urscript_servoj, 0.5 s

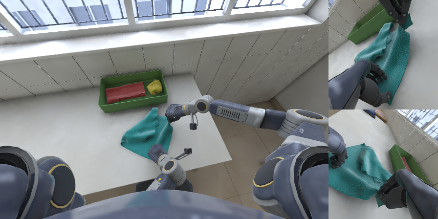R joints 47 65 -112 94 89 -33 -38, 416 -39 861, 3 12 -99, 22 97 12, 0, tips 14 43 123, 21 48 125, 1 52 127, -13 47 121, -27 49 109. L joints 23 -35 -66 99 -70 -78 85, 245 20 797, 2 1 -100, -81 -59 -2, 31, tips 15 -22 124, 21 -68 126, 4 -69 125, -13 -68 122, -28 -71 109. Torso joints 638. Base. Head 0 58. Camera 100 -1 1485, 53 0 -85, 0 -100 0
servoj([0.8234, 1.1336, -1.9582, 1.6397, 1.5449, -0.5707, -0.6655]) # right
rq_move(255) # right
set_thumb([0.014, 0.043, 0.123]) # right
set_index([0.021, 0.048, 0.125]) # right
set_middle([0.001, 0.052, 0.127]) # right
set_ring([-0.013, 0.047, 0.121]) # right
set_little([-0.027, 0.049, 0.109]) # right
servoj([0.3979, -0.6042, -1.1462, 1.7239, -1.2160, -1.3559, 1.4782]) # left
rq_move(171) # left
set_thumb([0.015, -0.022, 0.124]) # left
set_index([0.021, -0.068, 0.126]) # left
set_middle([0.004, -0.069, 0.125]) # left
set_ring([-0.013, -0.068, 0.122]) # left
set_little([-0.028, -0.071, 0.109]) # left
set_torso([0.638])
set_base([0.000, 0.000, 0.0000])
set_head([0.0001, 1.0106])

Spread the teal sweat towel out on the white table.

servoj([0.8227, 1.1348, -1.9570, 1.6397, 1.5459, -0.5718, -0.6649]) # right
set_thumb([0.019, 0.071, 0.108]) # right
set_index([0.019, 0.030, 0.116]) # right
set_middle([0.004, 0.041, 0.120]) # right
servoj([0.4033, -0.5892, -1.1334, 1.7172, -1.2031, -1.3455, 1.4692]) # left
rq_move(215) # left
set_thumb([0.015, -0.030, 0.125]) # left
set_index([0.021, -0.057, 0.126]) # left
set_middle([0.004, -0.061, 0.126]) # left
set_ring([-0.013, -0.056, 0.122]) # left
set_little([-0.027, -0.060, 0.109]) # left
set_base([0.000, 0.000, -0.0002])
